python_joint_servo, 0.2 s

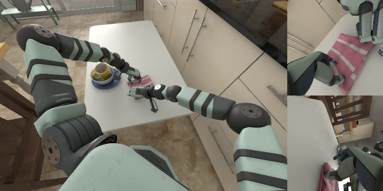R joints 91 -10 67 80 10 -7 -118, 382 279 576, 25 41 -88, -48 84 26, 27, tips 13 12 104, 13 67 106, 5 36 62, -8 34 55. L joints 135 57 8 100 6 -24 -89, 475 333 566, -5 -6 -100, -69 73 -1, 24, tips 12 -14 104, 12 -66 105, 5 -36 62, -8 -34 56. Torso joints 407. Camera 112 40 1127, 46 29 -84, 54 -84 0
right.servo_j([1.586, -0.168, 1.173, 1.398, 0.178, -0.128, -2.061])
right.gripper.move(0.027)
right.move_thumb(0.013, 0.012, 0.104)
right.move_index(0.013, 0.067, 0.106)
right.move_middle(0.005, 0.036, 0.062)
right.move_ring(-0.008, 0.034, 0.055)
left.servo_j([2.364, 0.993, 0.138, 1.749, 0.113, -0.425, -1.549])
left.gripper.move(0.024)
left.move_thumb(0.012, -0.014, 0.104)
left.move_index(0.012, -0.066, 0.105)
left.move_middle(0.005, -0.036, 0.062)
left.move_ring(-0.008, -0.034, 0.056)
torso.move(0.407)

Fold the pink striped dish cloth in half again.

right.servo_j([1.587, -0.168, 1.173, 1.397, 0.178, -0.128, -2.061])
right.move_thumb(0.013, 0.012, 0.105)
right.move_ring(-0.008, 0.033, 0.055)
left.servo_j([2.363, 0.999, 0.131, 1.748, 0.113, -0.428, -1.555])
left.gripper.move(0.037)
left.move_thumb(0.011, -0.004, 0.104)
left.move_index(0.012, -0.071, 0.105)
left.move_middle(0.005, -0.037, 0.063)
